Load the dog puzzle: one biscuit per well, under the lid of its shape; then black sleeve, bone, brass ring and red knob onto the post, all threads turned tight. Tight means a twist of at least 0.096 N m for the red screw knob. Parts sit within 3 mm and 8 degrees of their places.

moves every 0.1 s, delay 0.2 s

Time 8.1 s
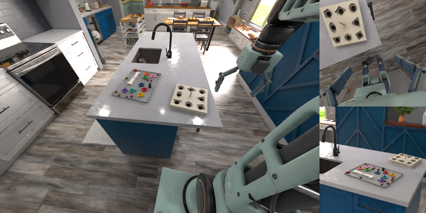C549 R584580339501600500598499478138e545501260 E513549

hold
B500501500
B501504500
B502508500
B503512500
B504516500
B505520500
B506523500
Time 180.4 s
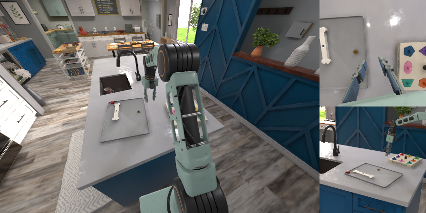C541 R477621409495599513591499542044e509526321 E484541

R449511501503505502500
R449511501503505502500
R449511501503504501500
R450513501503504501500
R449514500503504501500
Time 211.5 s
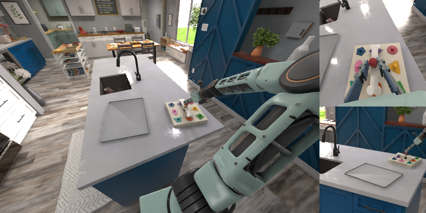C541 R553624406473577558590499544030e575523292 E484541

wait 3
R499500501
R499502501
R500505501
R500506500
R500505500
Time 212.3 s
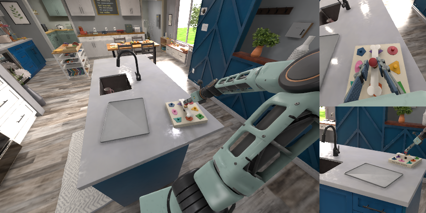C541 R553624406472577558590499544030e575523292 E484541

R500507499
R500509499
hold
hold
R500505500
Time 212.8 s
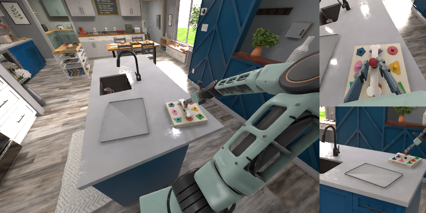C541 R553625407472576559590498544030e576524293 E484541

R500501500498500500500
R500498499
R500496499
hold
hold
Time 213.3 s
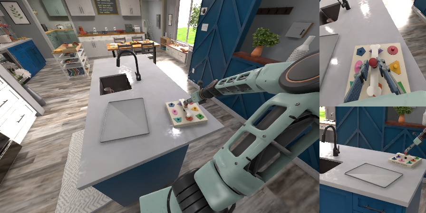C541 R553624406472576558590499544030e575523292 E484541

hold
R501500499
R501500498
R501502498
R500504499
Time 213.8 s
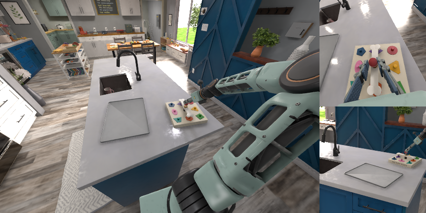C541 R553624406472577558590499544030e575523291 E484541

R500505500
R500505500
R500505500
R500504500
R500503500
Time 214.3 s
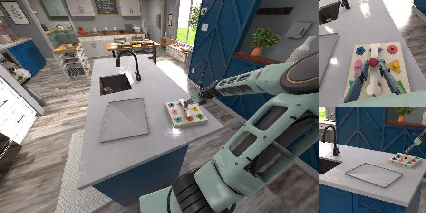C541 R553626406472576558590499544030e576524292 E484541

hold
hold
R500503500500500500515
hold
hold
hold
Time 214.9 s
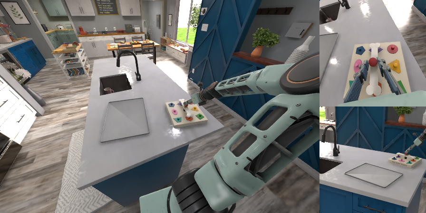C541 R553626405472576558590499544037e577524292 E484541

R500500501497498499500
R499501503491494496500
R498502504487491493500
R498501504487490492500
R499500503487491492500
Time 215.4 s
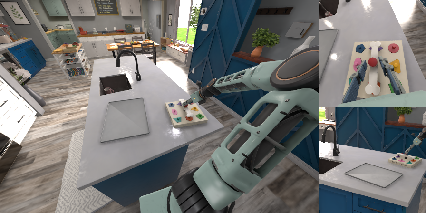C541 R553627406472584547586500551045e571523298 E484541

R500500502487491491500
R499500502488491490500
R499501502488491490500
R499501502488487489500
R499501502489480488500
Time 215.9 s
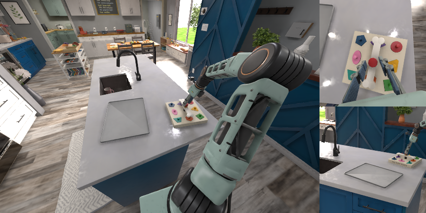C541 R553627408482596522576500565045e563526312 E484541

R499501501491469487500e494517524
R498502501493457487500
R499502501496449489500
R499501501499447494500
R500500500500447498500
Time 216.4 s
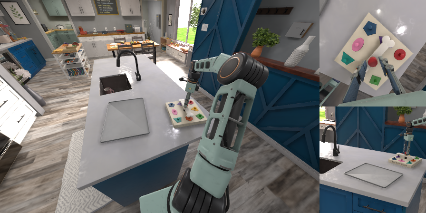C541 R552628408499600501519499598045e559535323 E484541

R501500500500447500500
R500500500500455500500
R499500500500470500500
R500500500500485500500
R500500500
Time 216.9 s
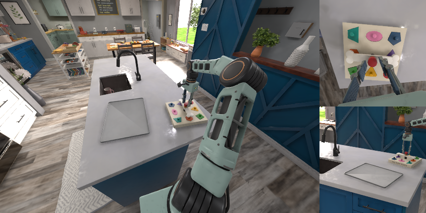C541 R552628408501600501440500580045e563537324 E484541

R500500500500499500500
hold
hold
R500500500500519500486
R500500500500538501500e495497500
R500500500500547501500
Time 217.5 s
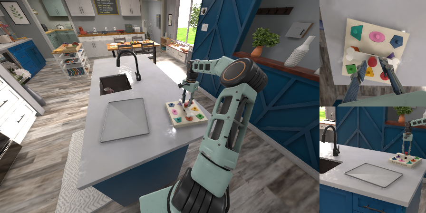C541 R552628409501600501438500579045e562537324 E484541

R502500500500552500500
R500500500500555499497
R500500500500555500500
R501500500500555500500
R501500500500555500500
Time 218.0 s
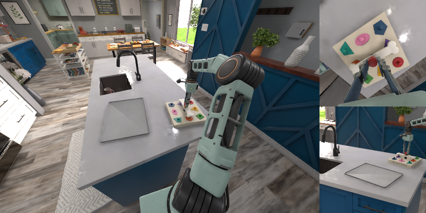C541 R552628408500600501517499599032e558534324 E484541

R501500500500554500500e490496501
R500500500500555500500
R500500500500555500500
R500500499499554500500
R500500499499555500500
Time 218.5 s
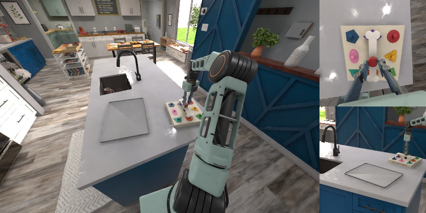C541 R552628408500600501593500536032e551532324 E484541

R500500499500555500500
R500500499500555500500
R500500500500555500500e491499502
R500499500500554500500
R500499500500554500500
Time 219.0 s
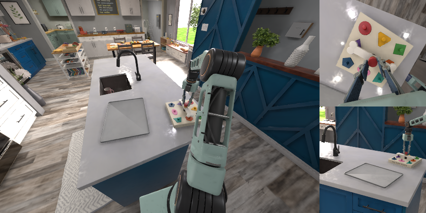C541 R552628408500600501572500430032e543530325 E484541

R500499500500555500500
R500499500500555500500
R500499500500554500500
R499499500500555500500
R499499501501555500500
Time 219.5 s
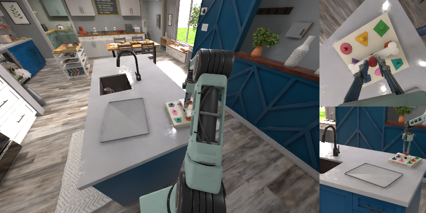C541 R552629408500600500488500401032e537530326 E484541

R500499501501553500500
R500499501500543500500
R500499501500532500500e496501501
R500499501500518500500
hold
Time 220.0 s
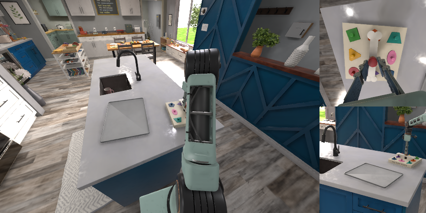C541 R552629408500600500412500453032e531530327 E484541

hold
R500499501501481500510
R499499501501462500500
R499499500500450500500
R501501499500447500500
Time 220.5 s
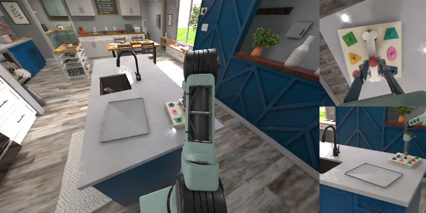C541 R552628408500600501413501451036e532530327 E484541

R501501499500445500500
R500500499500444500500
R500500500500444499500
R500500500500444499500
R500500499500445500500e516501497
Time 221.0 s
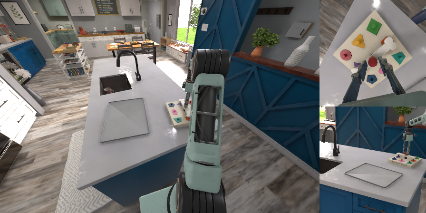C541 R552628408500600501484501401042e537530326 E484541

R500500499500445500500
R501500500500445500500
R500500500499444500500
R500501500499445500500
R501501500500445500500
